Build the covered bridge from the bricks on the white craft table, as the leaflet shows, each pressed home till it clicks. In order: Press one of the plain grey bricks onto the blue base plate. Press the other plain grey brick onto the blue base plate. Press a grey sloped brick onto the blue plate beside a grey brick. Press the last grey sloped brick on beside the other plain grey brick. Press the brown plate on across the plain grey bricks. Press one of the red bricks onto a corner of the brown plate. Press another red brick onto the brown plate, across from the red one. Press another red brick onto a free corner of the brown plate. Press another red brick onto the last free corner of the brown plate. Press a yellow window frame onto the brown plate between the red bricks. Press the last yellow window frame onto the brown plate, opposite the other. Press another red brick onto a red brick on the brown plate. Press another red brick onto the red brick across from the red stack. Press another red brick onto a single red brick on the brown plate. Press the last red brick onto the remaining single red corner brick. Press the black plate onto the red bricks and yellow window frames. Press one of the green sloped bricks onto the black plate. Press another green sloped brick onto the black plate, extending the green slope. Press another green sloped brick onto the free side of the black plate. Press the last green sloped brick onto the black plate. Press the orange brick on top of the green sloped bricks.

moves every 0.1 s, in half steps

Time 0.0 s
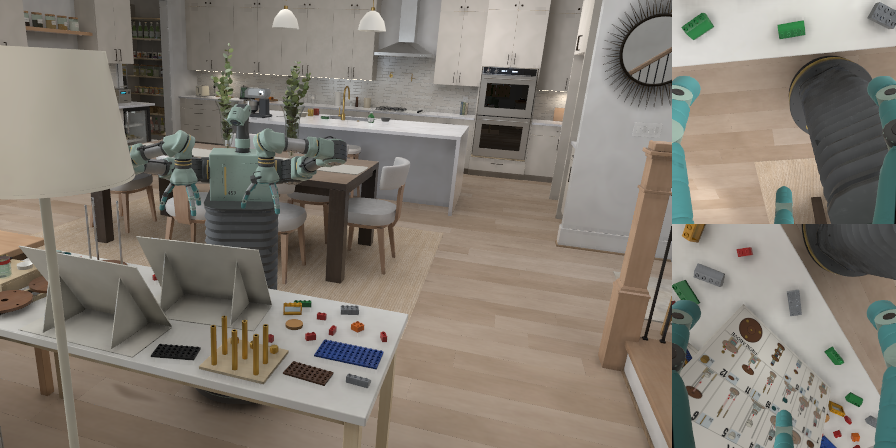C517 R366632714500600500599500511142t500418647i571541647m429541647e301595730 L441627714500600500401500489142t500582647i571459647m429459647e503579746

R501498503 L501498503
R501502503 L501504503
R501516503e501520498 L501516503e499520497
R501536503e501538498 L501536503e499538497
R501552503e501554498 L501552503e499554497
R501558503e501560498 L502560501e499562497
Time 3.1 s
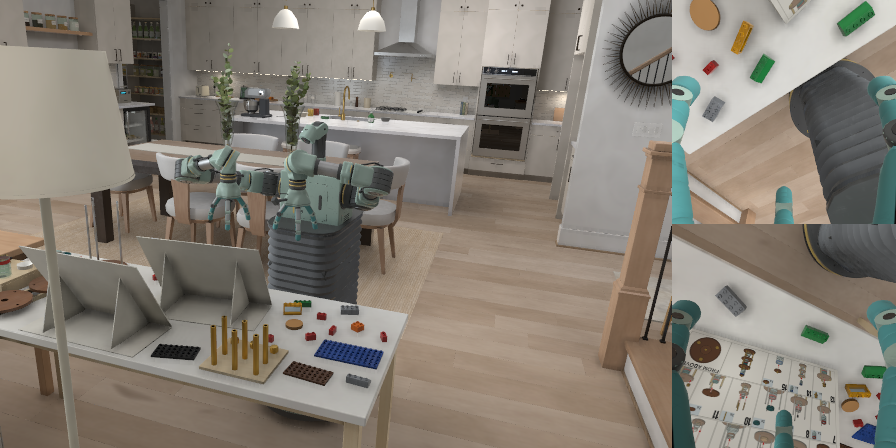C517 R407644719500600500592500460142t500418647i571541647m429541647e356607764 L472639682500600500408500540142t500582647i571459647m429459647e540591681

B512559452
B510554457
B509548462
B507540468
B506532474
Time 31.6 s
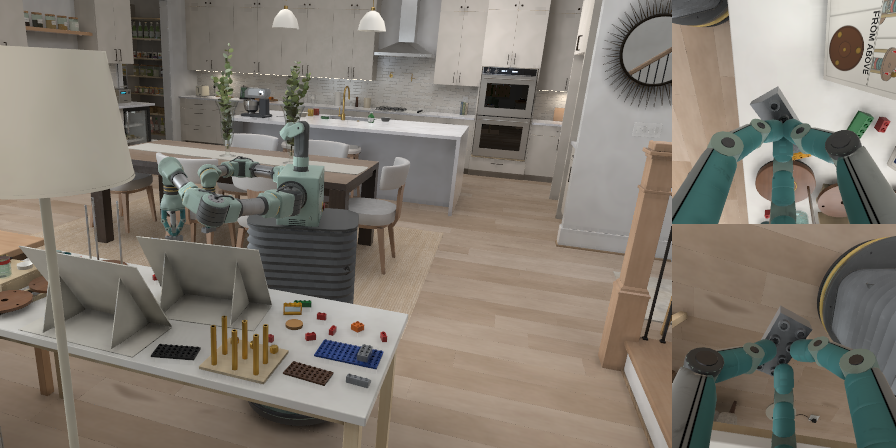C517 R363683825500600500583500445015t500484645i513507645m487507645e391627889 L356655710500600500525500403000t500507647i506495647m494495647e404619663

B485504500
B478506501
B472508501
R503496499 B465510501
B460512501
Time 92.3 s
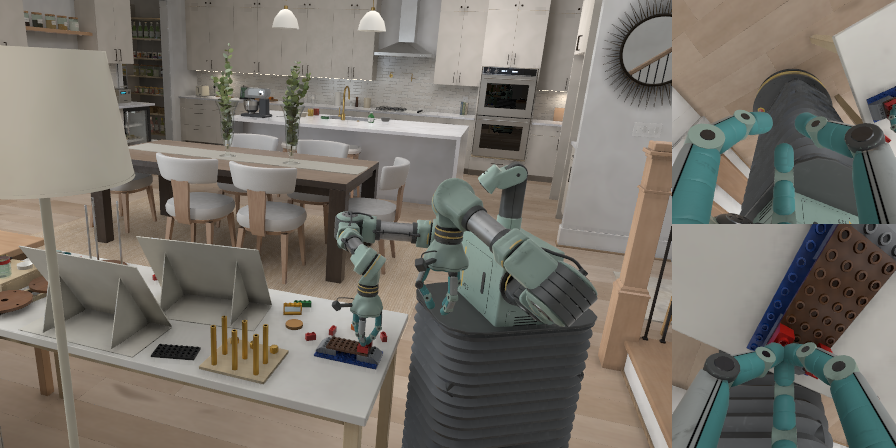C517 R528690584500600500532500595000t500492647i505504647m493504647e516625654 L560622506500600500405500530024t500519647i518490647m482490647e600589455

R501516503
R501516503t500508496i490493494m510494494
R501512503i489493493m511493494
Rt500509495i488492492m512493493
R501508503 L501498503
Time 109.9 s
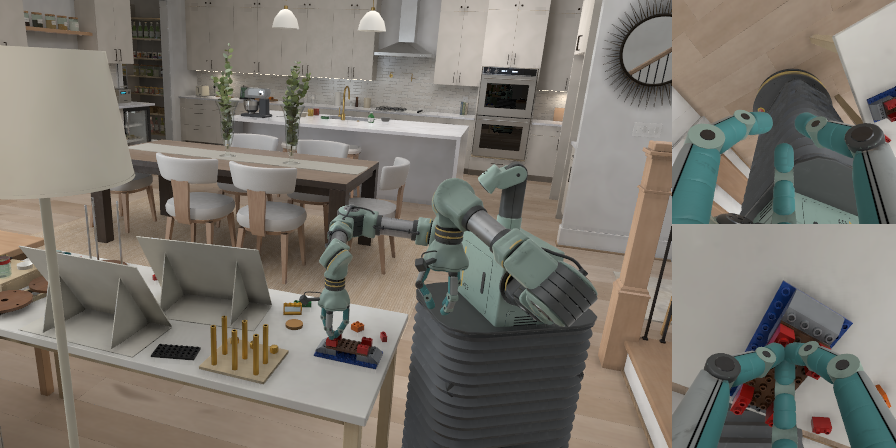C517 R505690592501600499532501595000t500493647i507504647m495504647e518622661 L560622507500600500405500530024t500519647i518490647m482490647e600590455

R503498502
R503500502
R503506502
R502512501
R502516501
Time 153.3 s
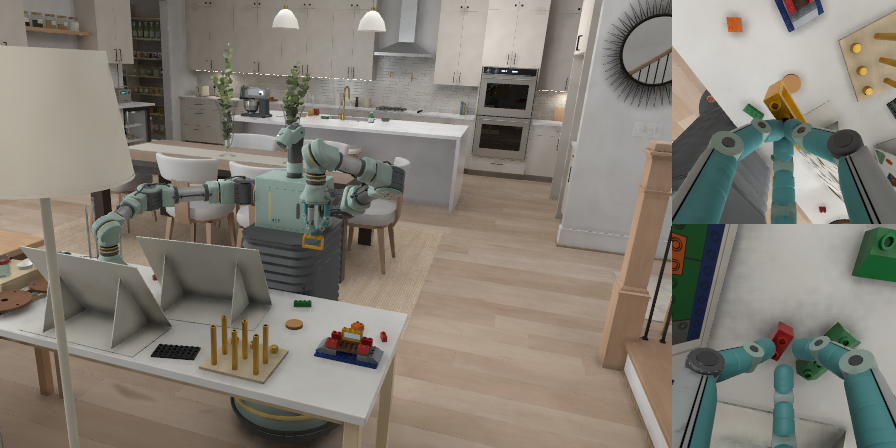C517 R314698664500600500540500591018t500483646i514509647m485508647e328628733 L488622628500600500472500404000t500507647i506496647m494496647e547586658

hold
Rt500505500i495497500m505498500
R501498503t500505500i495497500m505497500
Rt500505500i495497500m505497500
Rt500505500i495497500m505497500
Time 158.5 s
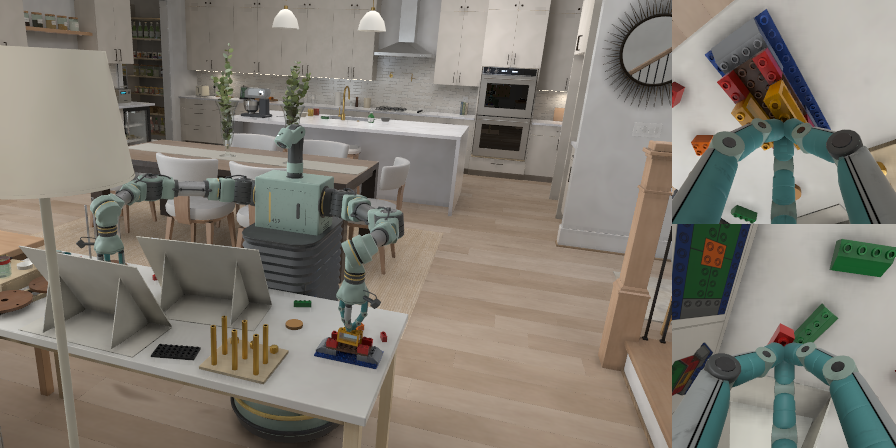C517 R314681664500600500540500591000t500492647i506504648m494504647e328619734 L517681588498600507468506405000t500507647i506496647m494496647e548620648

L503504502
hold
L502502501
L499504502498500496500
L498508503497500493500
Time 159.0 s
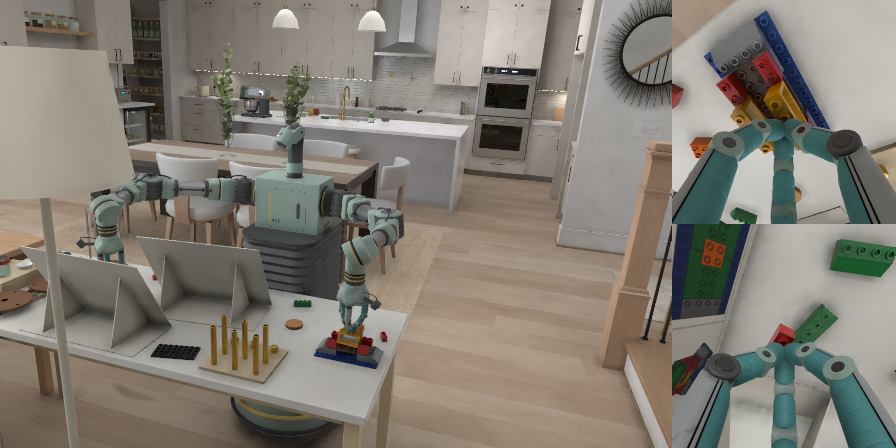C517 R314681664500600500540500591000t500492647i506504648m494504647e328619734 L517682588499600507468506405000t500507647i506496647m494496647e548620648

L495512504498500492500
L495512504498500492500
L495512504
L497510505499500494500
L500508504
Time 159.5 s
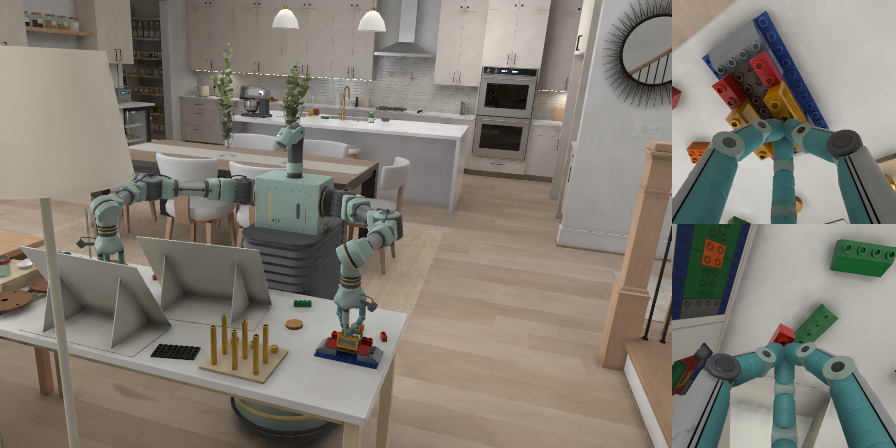C517 R314681664500600500540500591000t500492647i506504648m494504647e328619734 L516684588503600506468507405000t500507647i506496647m494496647e547621648

hold
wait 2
L501500503
L501506503
L501514503
L501520503i491506494m510506494
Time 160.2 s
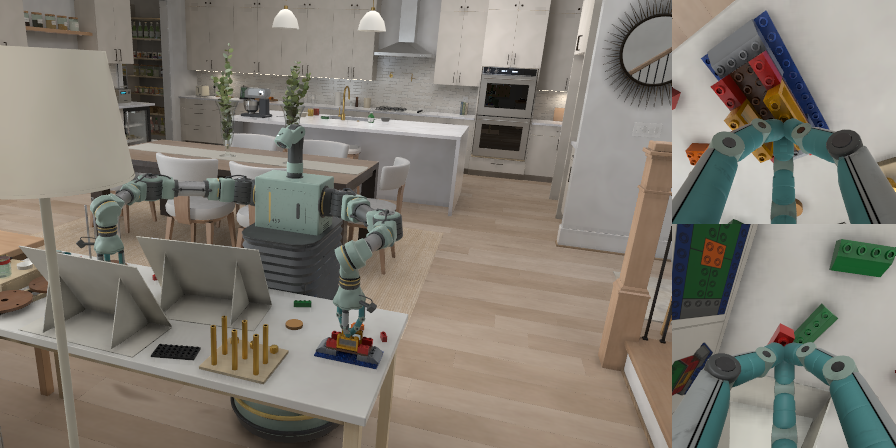C517 R314681664500600500540500591000t500492647i506504648m494504647e328619734 L516685588504600505468506405000t500507647i506496647m494496647e547621648

L502524504t500491495i489507493m511507493
L503528502i488508492m512508492
L502530504t500490495
L502534504m512508492
L502538504
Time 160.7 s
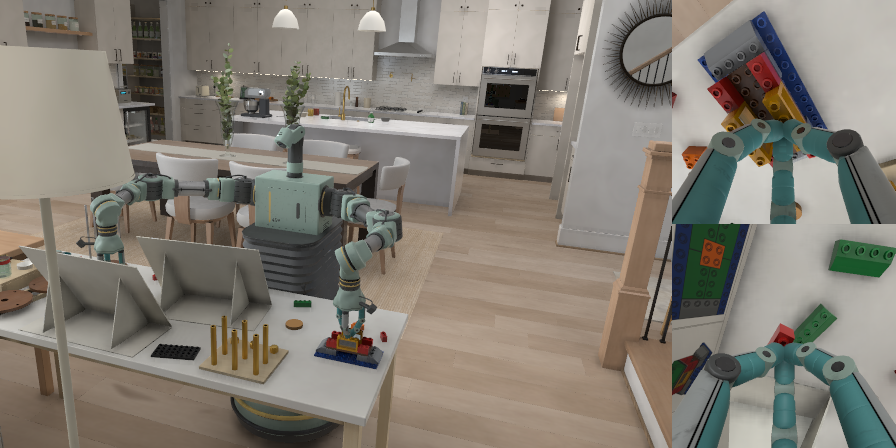C517 R314681664500600499540500591000t500492647i506504648m494504647e328619733 L516686588504600504469505405000t500507646i505495647m494495647e547622648

L502540504
L502542504
hold
hold
L504532505
L503520507
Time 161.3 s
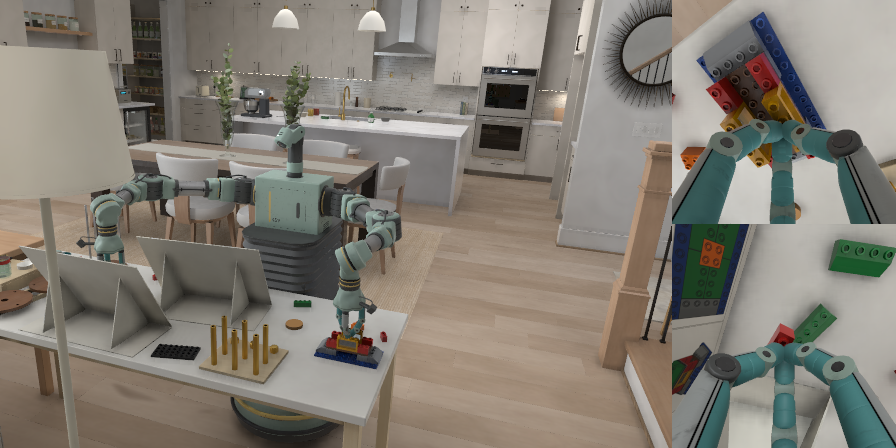C517 R314681664500600499540500592000t500492647i506504648m494504647e328619733 L516686588503600504469505405000t500506646i505495647m494495646e546623648

L503508507
L503500507
L503498507
hold
L501498506
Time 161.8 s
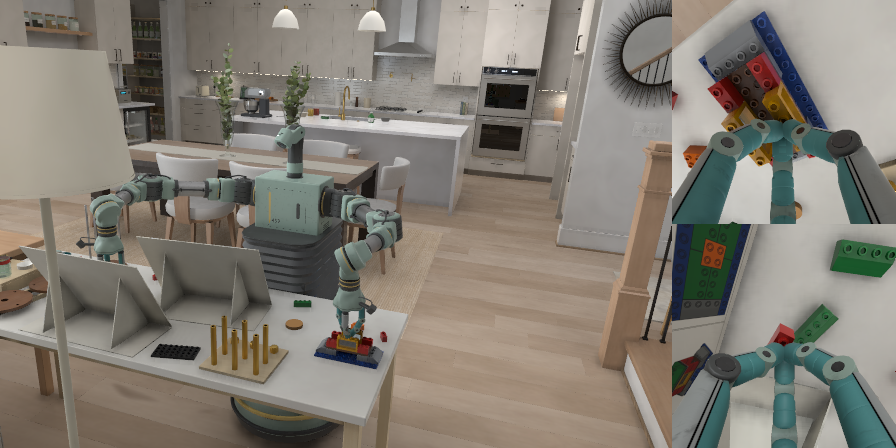C517 R314681664500600500540500591000t500492647i506504648m494504647e328619734 L516686588504600505468506405000t500507647i505495647m494495647e547622648

hold
hold
hold
R513458498500506500500
R526418495500516500500 L501496503t500495496i492506494m508506494
R542372488500528500500 Lt500503499i501501498m499501498
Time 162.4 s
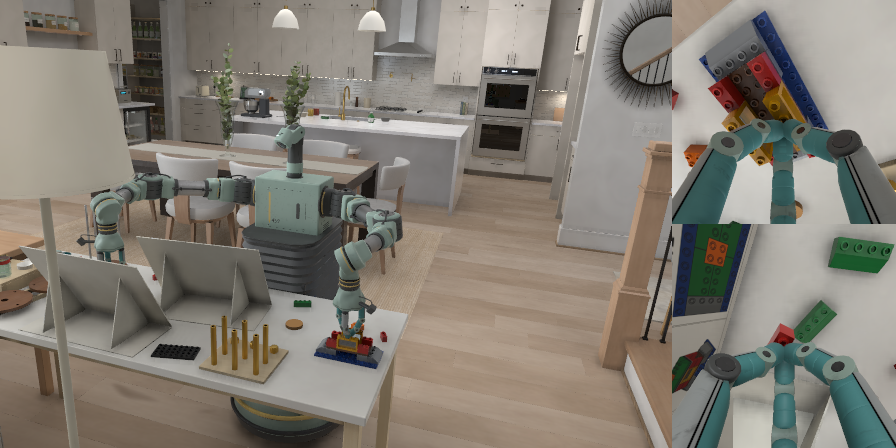C517 R315677663500600500543500590000t500492647i506504648m494504647e328616734 L516686588504600506468507405000t500507647i505496647m494495647e547622648

R551346486500540500500 L503490502499500502500t500509500i508497500m492497500
R554330484500548500500 L503468502494500506500t500509500i509495500m492496500
R556324485500554500500 L503440502489500510500i507496501
R558322486500554500500 L502414504489500510500
R557324488500552500500 L502404504
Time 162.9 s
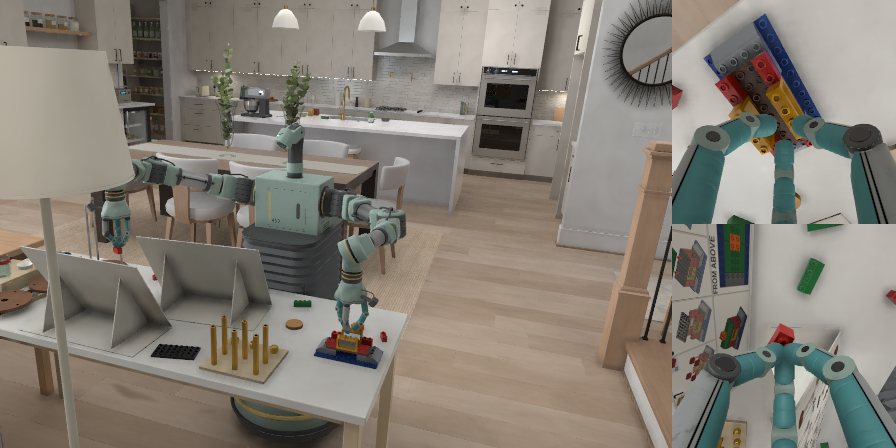C517 R325646660500600499568500573000t500492647i506504648m494504647e334600730 L517679588501600502468502405016t500517646i514492647m486492646e551619649

R551338489500544500500 L500426504496500502500
R544362489501534498500 L499454502
R530406493 L499482502
hold
R506478501500504500500
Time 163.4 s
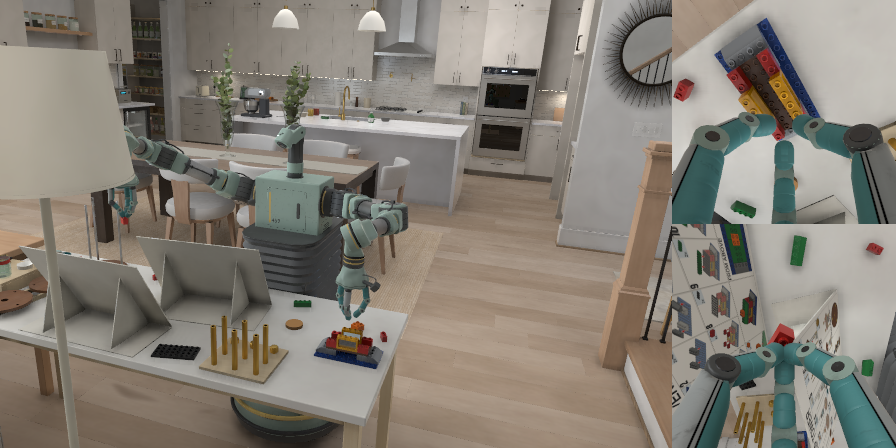C517 R333623658500600500582500558000t500492647i506504648m494504647e344585725 L516670588499600500468500405017t500517646i514492647m485492646e551614650

R502492504
hold
hold
L501496503 B500501501
B498506509
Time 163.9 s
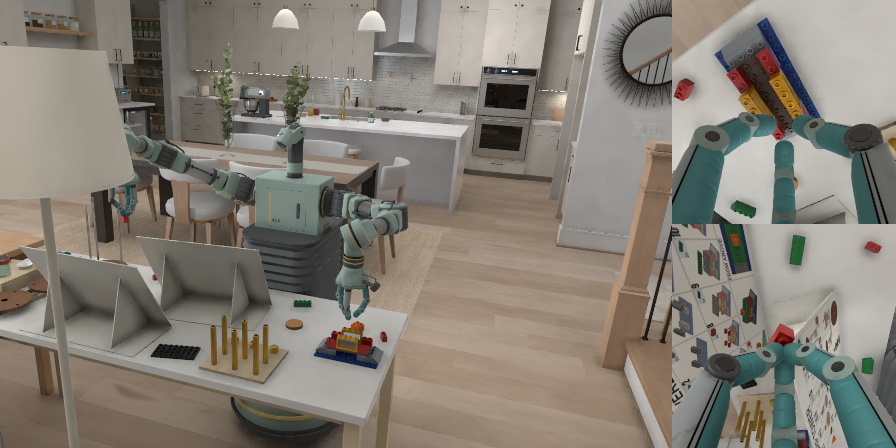C517 R333621658500600500582500557000t500492647i506504648m494504647e344585725 L517670588500600500468500405017t500517646i514492647m485492646e551614650

B496515524
B492527541
B489537555
B487543565
B486546571
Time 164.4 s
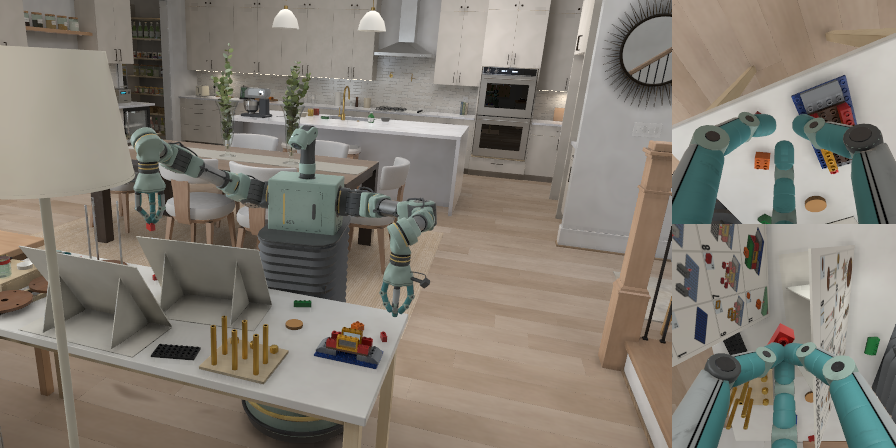C517 R366621638500600500573500569000t500492647i506504648m494504647e366584706 L557670597500600500483500401017t500517646i514492647m485492646e582614664

B485546571
R492502505500500500500 B486543566
B489536556
B492527542
B495516526
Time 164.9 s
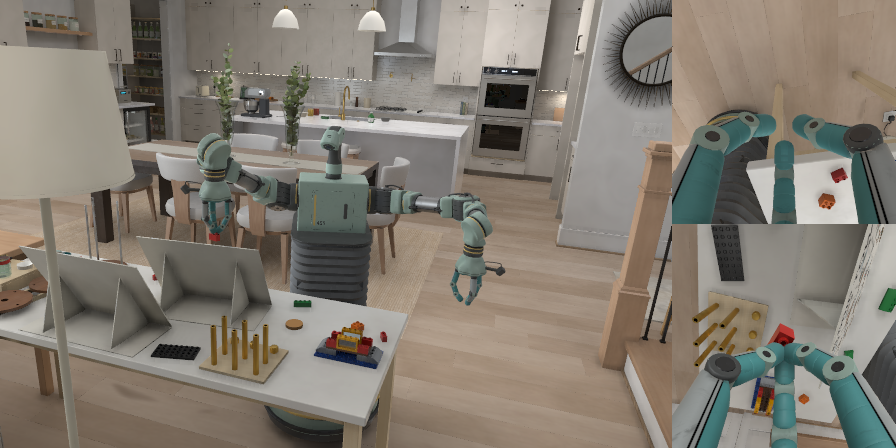C517 R414621621500600500557500582000t500492647i506504648m494504647e402585686 L610670620499600500504500400017t500517646i514492647m485492646e621614692

B499507512
B504506514
B509514527
B514524546
B518531559
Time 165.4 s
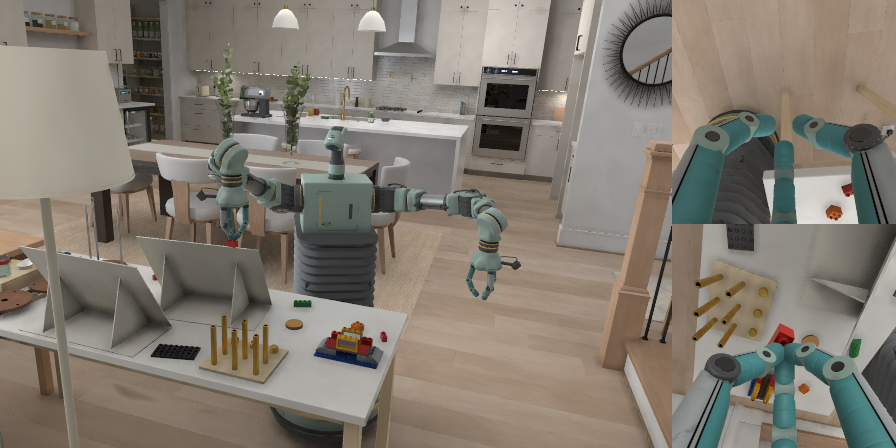C517 R433622610501600500549499587000t500492647i506504648m494504647e416585675 L629669629501600500513500401017t500517646i514492647m485492646e634614700

B520536568
B521538571
B520537570
B518533564
B515528554
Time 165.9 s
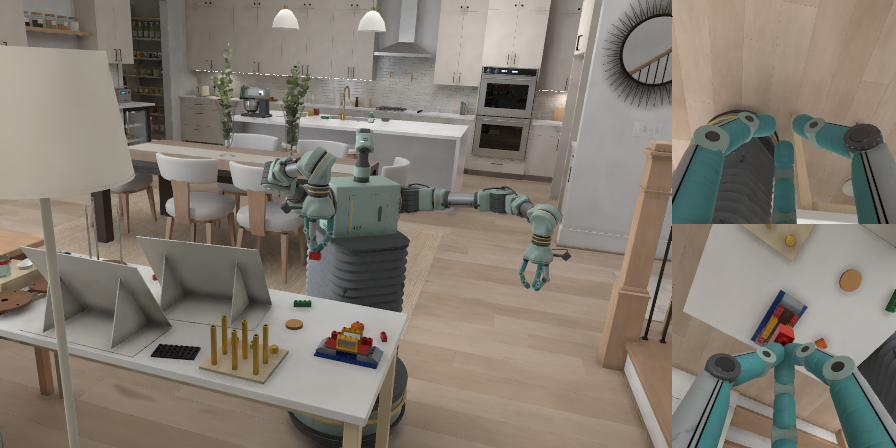C517 R495621590500600500525500597000t500492647i506504648m494504647e460585648 L680671656499600500537500407017t500517646i514492647m485492646e665614726

B511520539
B506511522
hold
hold
hold
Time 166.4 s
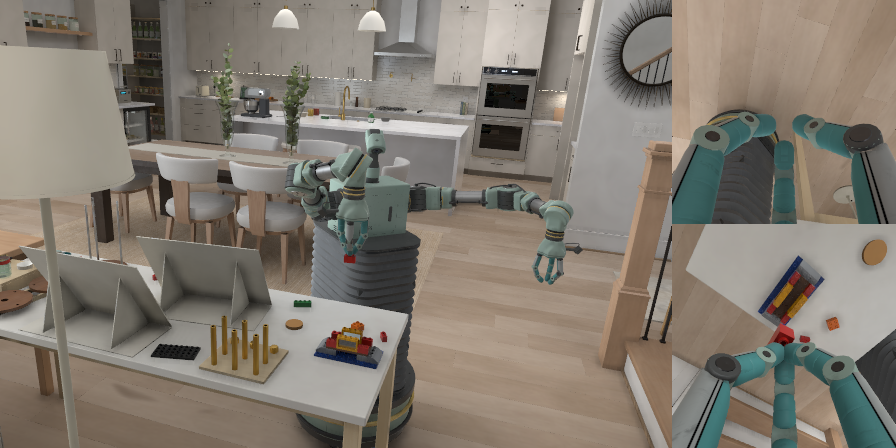C517 R513621587500600500518500598000t500492647i506504648m494504647e474585642 L692670667500600500544500410017t500517646i514492647m485492646e674614736

hold
hold
hold
hold
hold
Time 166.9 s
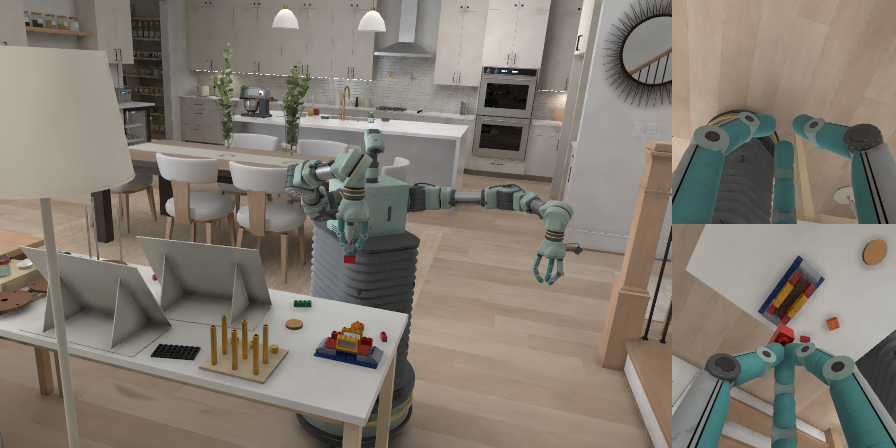C517 R514621587500600500518500598000t500492647i506504648m494504647e475585642 L693670667499600500544500410017t500517646i514492647m485492646e673614735

hold
hold
hold
R509528508500502500500
R521560515500504500500
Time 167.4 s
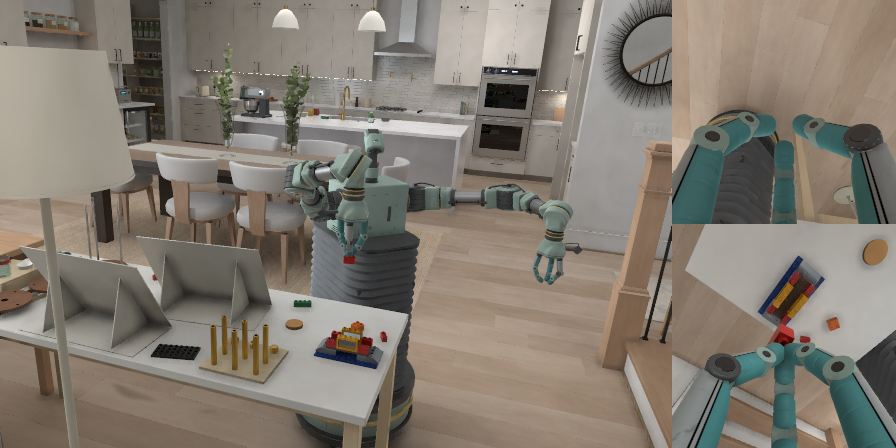C517 R514623588500600500519500598000t500492647i506504648m494504647e474585642 L693670667499600500544500410017t500517646i514492647m485492646e673614735

R534600521500506500500
R543624526500508500500
R547638527500510500500
R550644529500512500500
R550646529499512497500
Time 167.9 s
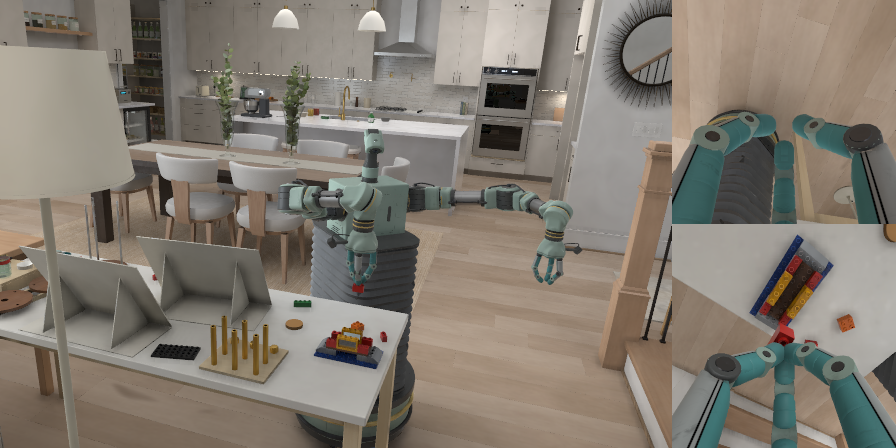C517 R522645591499600500523500597000t500492647i506504648m494504647e470599637 L693670667500600500544500410017t500517646i514492647m485492646e673614735

R549644530499512497500
R546638528499512497500
R541628525
R531608519500506500500
R519584514500504500500
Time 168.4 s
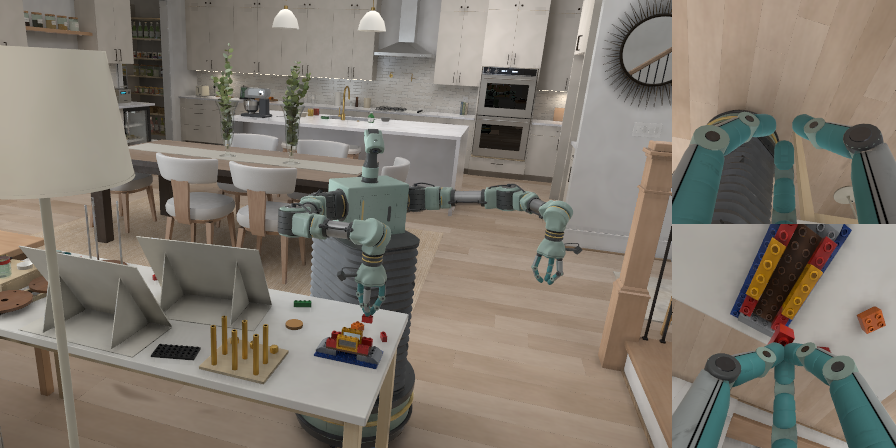C517 R531673596500600500530500595000t500492647i506504648m494504647e470616633 L693670667500600500544500410017t500517646i514492647m485492646e673614735

R511552509
R504528505
hold
hold
hold
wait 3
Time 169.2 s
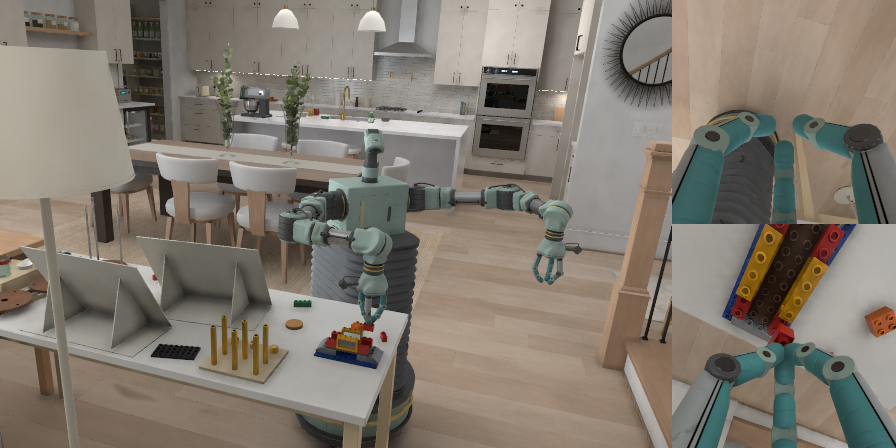C517 R532679597500600500531500595000t500492647i506504648m494504647e471620633 L693670667500600500544500410017t500517646i514492647m485492646e673614736

R497498501
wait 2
R497506498
R498514496500502500500
R498522496
R498524499
R496522502
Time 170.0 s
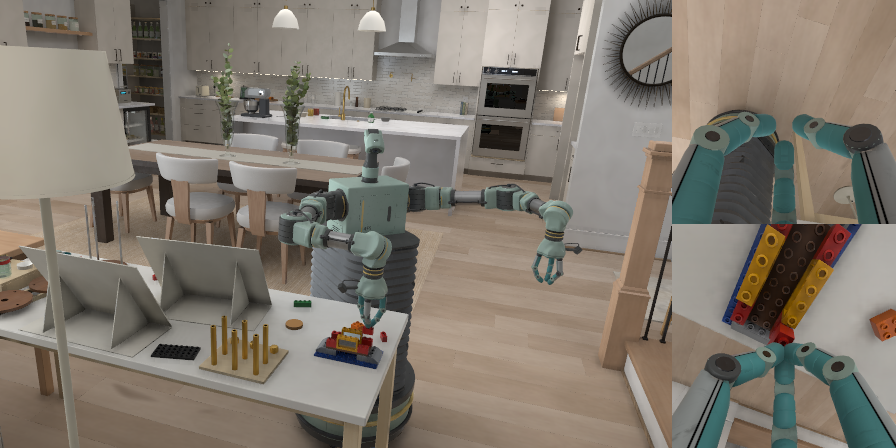C517 R532682596500600500532500595000t500492647i506504648m494504647e471622633 L693670667500600500544500410017t500517646i514492647m485492646e673614735

R496520502
R495514504
R497512505
hold
hold
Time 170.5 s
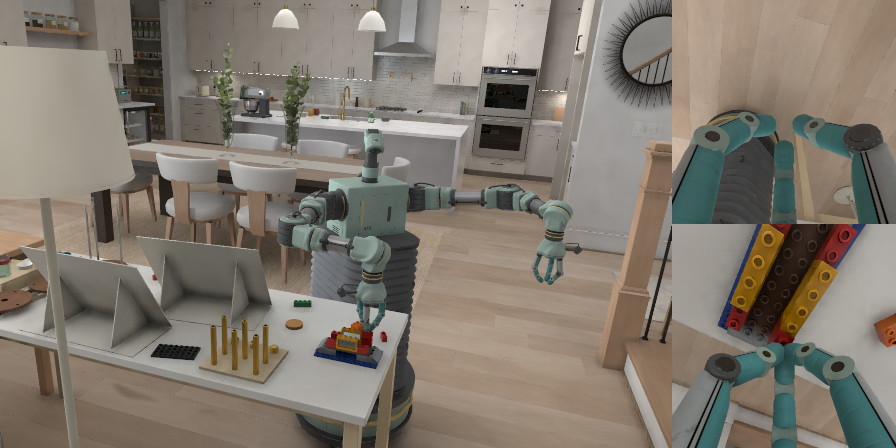C517 R531685596500600500532500595000t500492647i505504648m494504647e470624633 L693670667500600500544500410017t500517646i514492647m485492646e673614736

hold
R499498502
R498496503
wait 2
R499498502
R499500502
R499508502500498500500
R499514502
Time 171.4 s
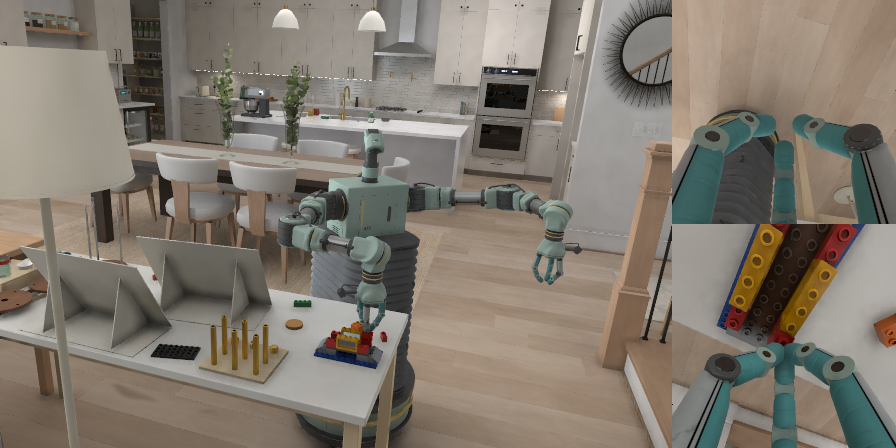C517 R531685596500600500532500595000t500493647i505504648m494504647e470624633 L693670667500600500544500410017t500517646i514492647m485492646e673614735

R499518502
R497520501
hold
hold
R499510502
R499508502
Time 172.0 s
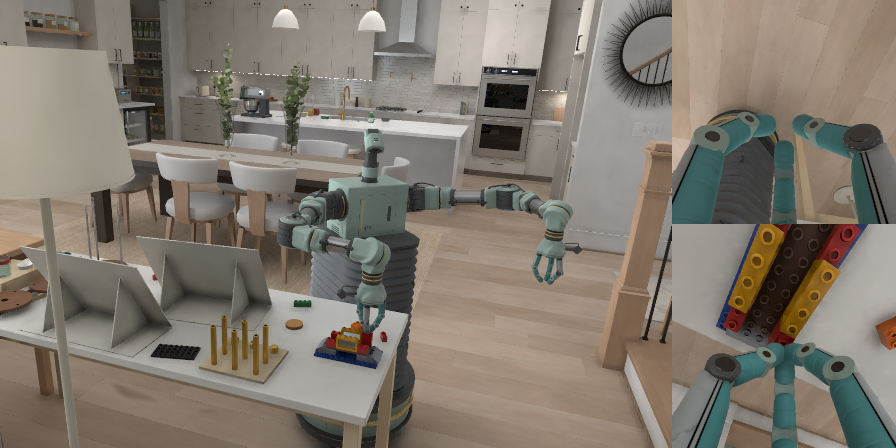C517 R531686596500600499531501595000t500493647i505504647m494504647e470624633 L693670667499600500544500410017t500517646i514492647m485492646e673614735

R499504502
R499500502
hold
hold
hold
R499498502t500508496i489493493m511493493
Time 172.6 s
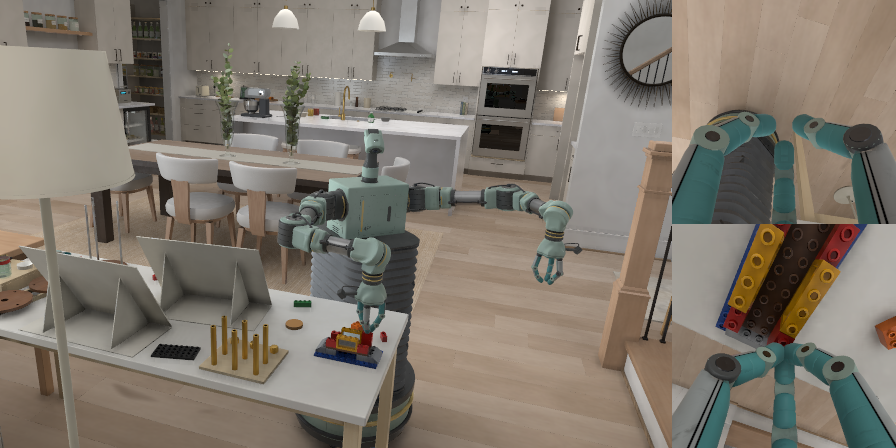C517 R531686596500600500531500595000t500493647i505504647m494504647e471624633 L693670667500600500544500410017t500517646i514492647m485492646e673614735

Rt500501498i497498496m503497496
R499496502t500493499i506503498m494503498
R499492502t500491500i509505500m491505500
R502478508499504497500
R508464514499512497500i505503501m495503501
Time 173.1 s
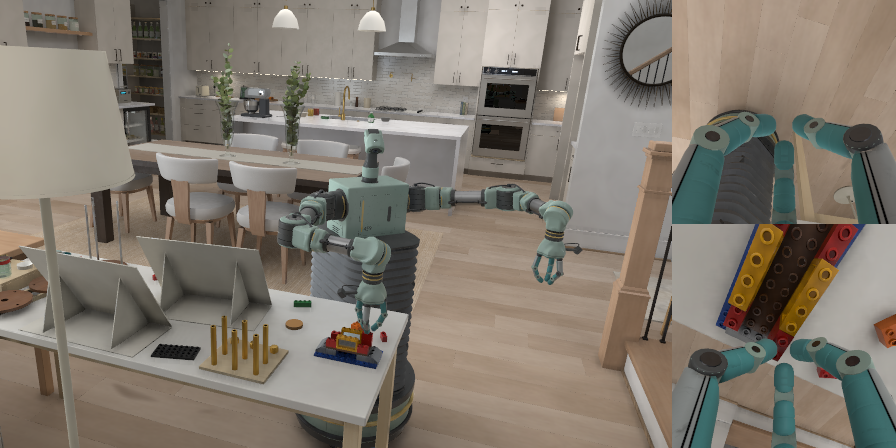C517 R532685597500600500532500595016t500484647i513508647m486508647e470624633 L693670667500600500544500410017t500517646i514492647m485492646e673614736

R522468530499532497500
R534480544500556500500
R543498557500578500500
R545508561500594500500
R545512561500604500500
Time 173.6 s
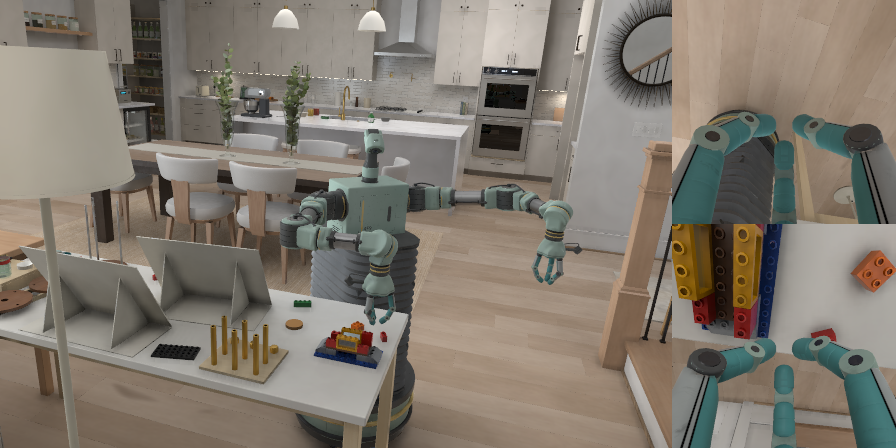C517 R538682605500600499568500573018t500483647i515509647m485509647e472624632 L693670667499600500544500410017t500517646i514492647m485492646e673614736

R543516559500608500500
R544518558500604500500
R543524557500592500500
R537534546501570498500
R525542536501548498500
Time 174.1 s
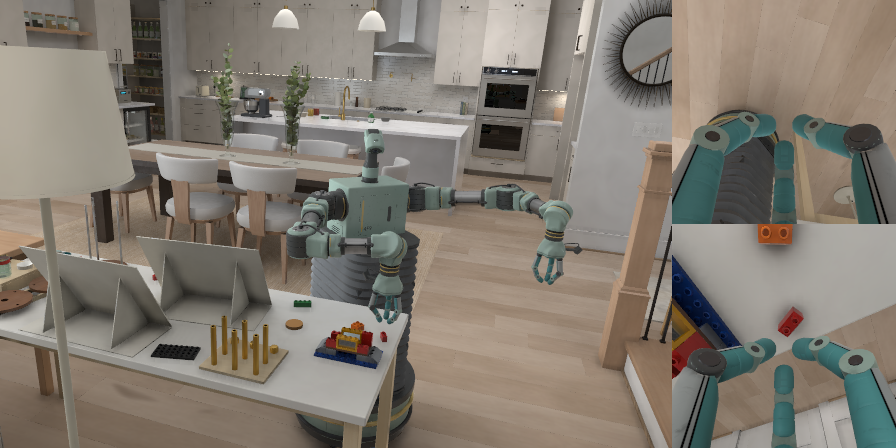C517 R547687616500600499598500521018t500483647i515509647m485509647e477632631 L693670667499600500544500410017t500517646i514492647m485492646e673614735

R514536523
hold
hold
R499500502500502500500
hold
hold
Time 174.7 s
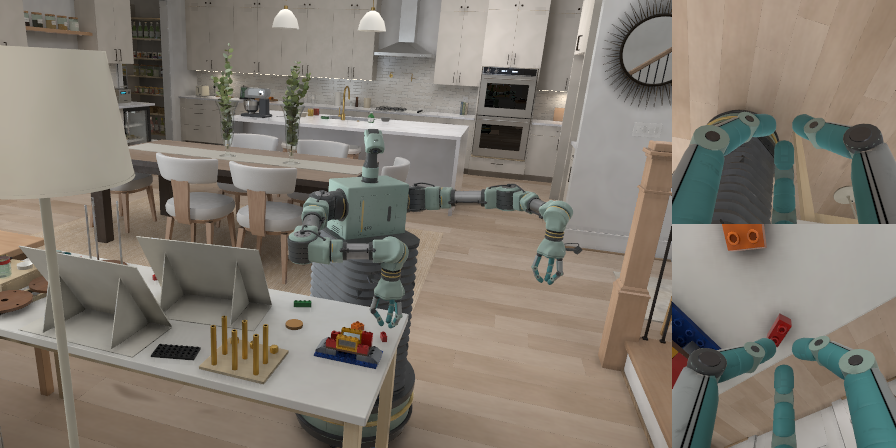C517 R548691617500600500599500512018t500483647i515509647m485509647e479636631 L693670667499600500544500410017t500517646i514492647m485492646e673614735

R500516500
R500532500
R500542500
R498540499
R497528501
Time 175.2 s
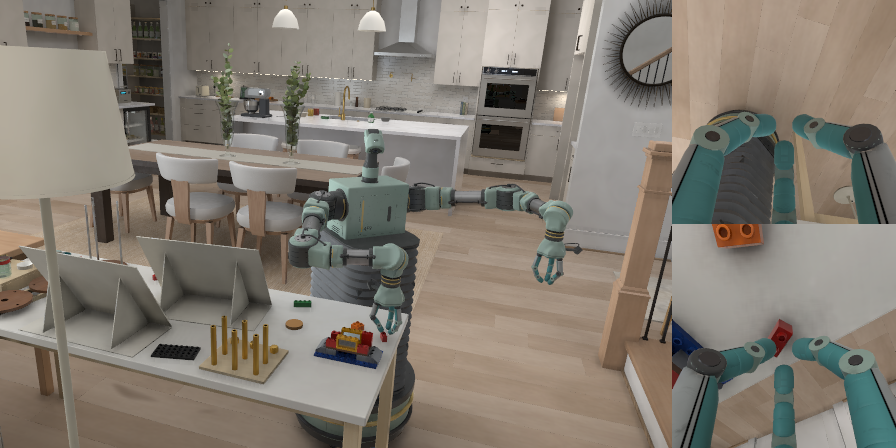C517 R548697617500600500599500512018t500483647i515509647m485509647e479639632 L693670667499600500544500410017t500517646i514492647m485492646e673614735

hold
R499504502500500500500
hold
R499498502
hold
Rt500505500i496498500m504498500
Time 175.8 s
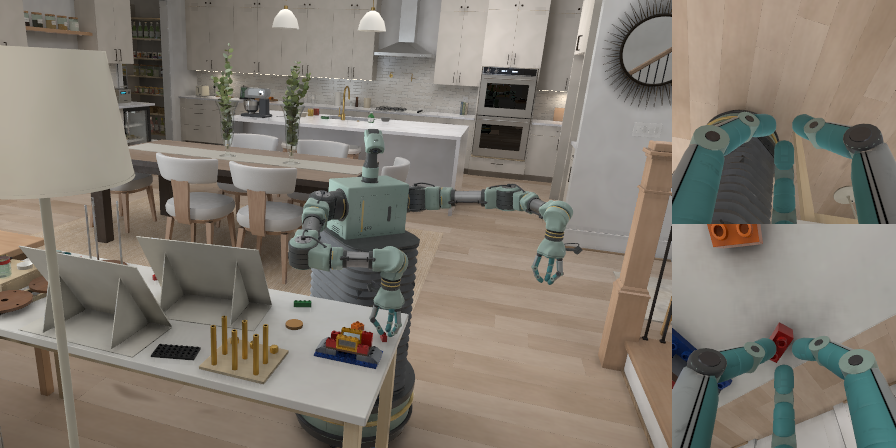C517 R548699617500600500599500512018t500483647i515508647m485509647e479640632 L693670667499600500544500410017t500517646i514492647m485492646e673614735

Ri495497500m505497500
R496496502t500506500
Rt500506500i495497500m505497500
Rt500506500i495497500m505497500
Rt500506500i495497500m505497500
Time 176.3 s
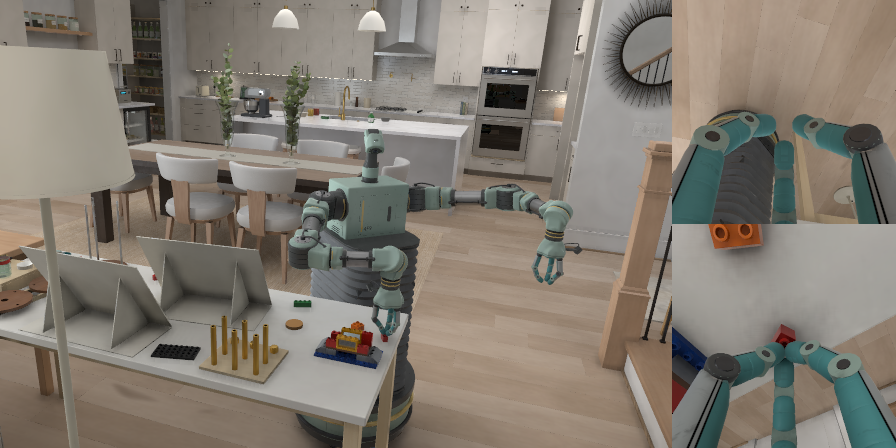C517 R548699617500600500599500512002t500492647i508505648m492505647e479640632 L693670667499600500544500410017t500517646i514492647m485492646e673614735

R499498502i495497499m505497499
Rt500504497i495497496m505497496
Rt500507495i491494493m509494493
Rt500508495i490493493m510494493
hold
hold
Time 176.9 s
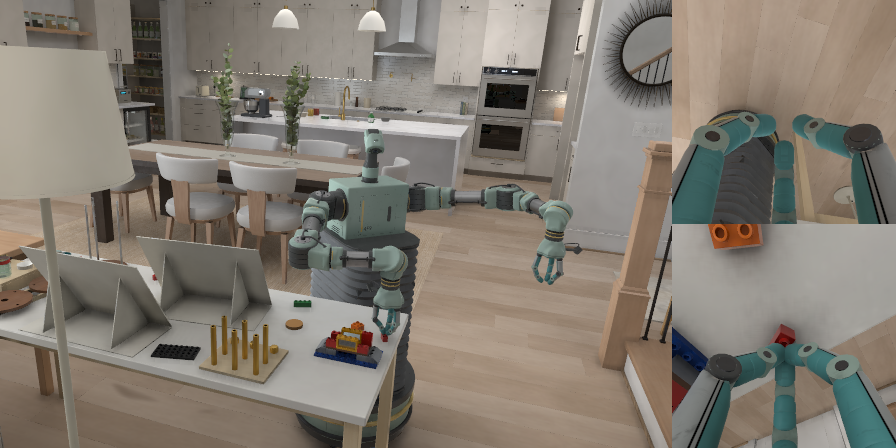C517 R548699617500600500599500512000t500493647i506505646m493505646e479640632 L693670667499600500544500410017t500517646i514492647m485492646e673614735

Rm509493494
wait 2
Rt500509495i490493493m510493493
R497494501
R497470498500496500500
R492442490500488500500
R478414470500464500500
R464398447500436500500
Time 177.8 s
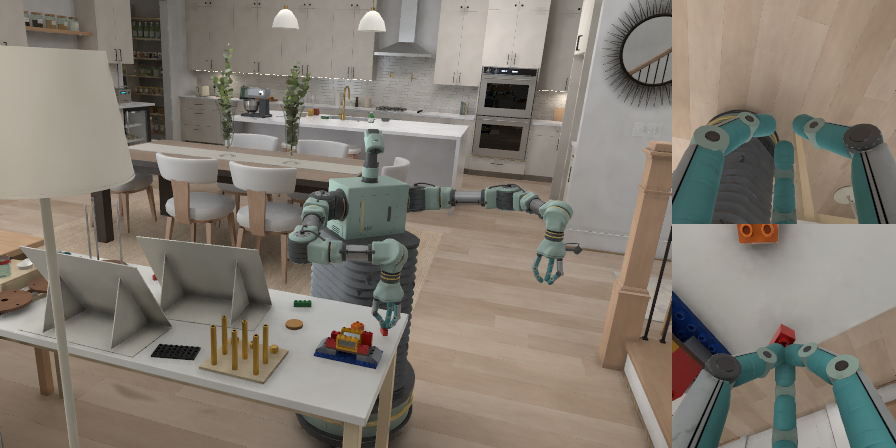C517 R547691615500600500598500522000t500493647i506504646m494505646e478636631 L693670667499600500544500410017t500517646i514492647m485492646e673614735

R451400430500414500500
R446408420500400500500
R440426414500394500500
R437442407500392500500
R433462403500398500500
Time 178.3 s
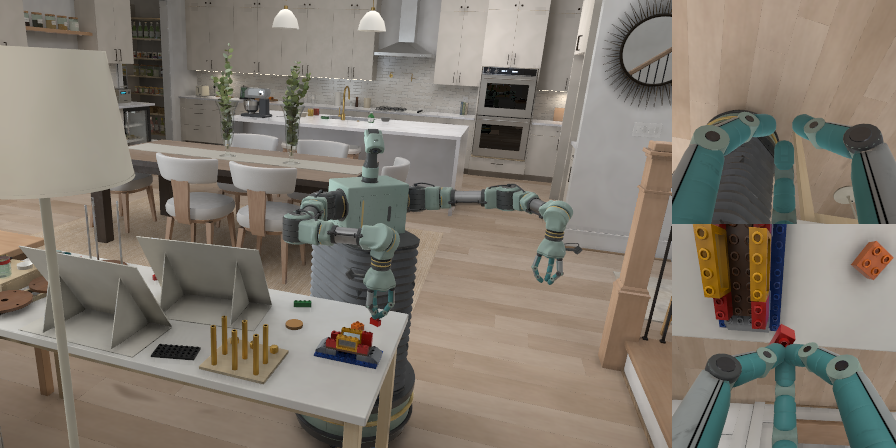C517 R536675599500600500564500577000t500493647i506504646m494505646e474621632 L693670667500600500544500410017t500517646i514492647m485492646e673614736

R433482403500410500500
R445506422499434502500
R461524445497456501500
R479526473
R488518488
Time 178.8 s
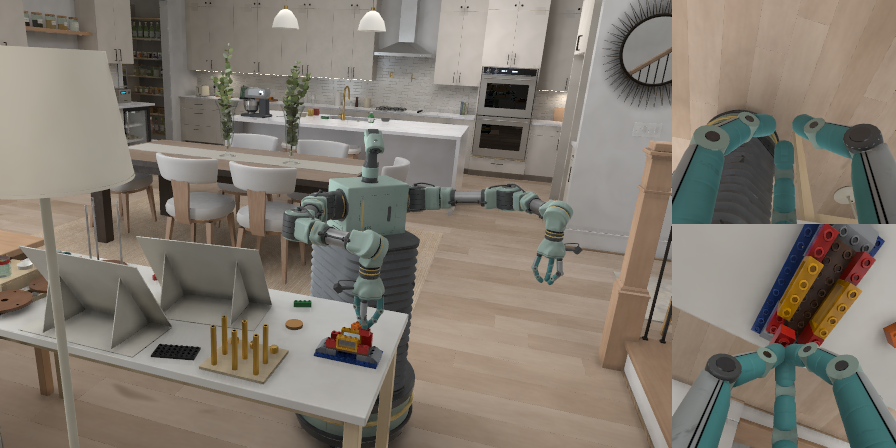C517 R528677586500600500532500595000t500493647i506504646m494505646e474618632 L693670667500600500544500410017t500517646i514492647m485492646e673614736

R495508497
hold
hold
hold
R501506498500502500500
R503514495500504500500
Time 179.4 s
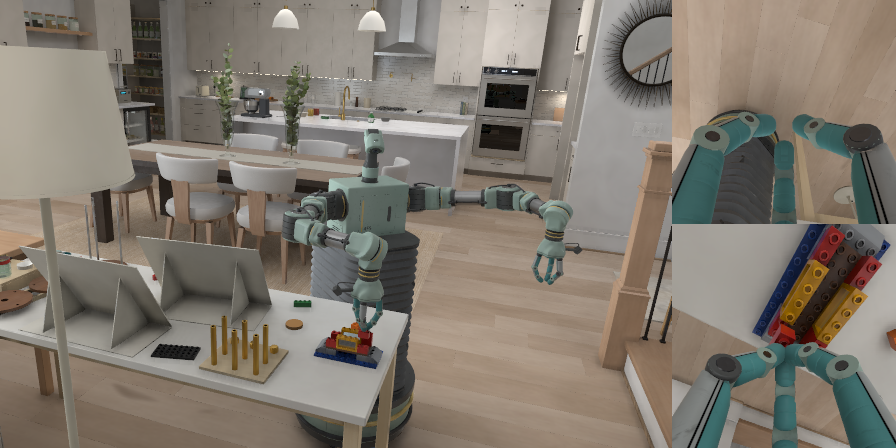C517 R528679585500600499531501595000t500493647i506504646m494505646e474619632 L693670667500600500544500410017t500517646i514492647m485492646e673614736

R503522495
R501524498
R497524501
R495522504
R495516504
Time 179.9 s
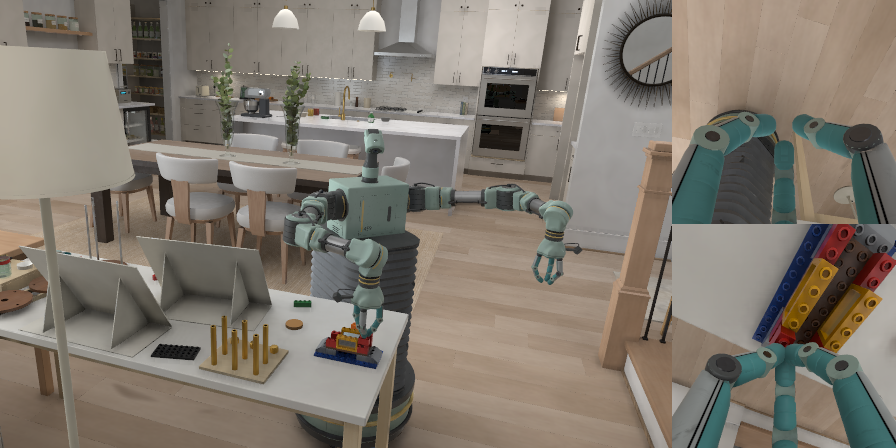C517 R528684585500600500532501595000t500493647i506504646m494505646e475622632 L693670667500600500544500410017t500517646i514492647m485492646e673614736

R497512505
R498506503
hold
hold
hold
R499506502
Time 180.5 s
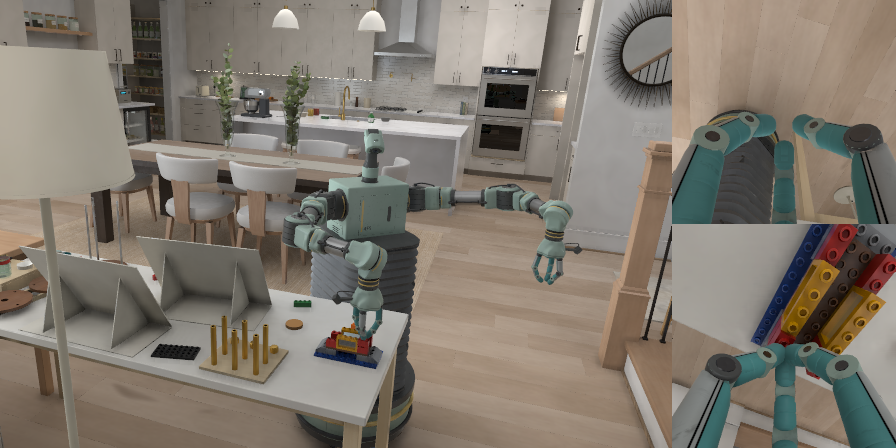C517 R528685585500600499532501595000t500493647i506504646m494505646e474623632 L693670667500600500544500410017t500517646i514492647m485492646e673614736

R499514502
R499518502
R498520503
R498516503
hold
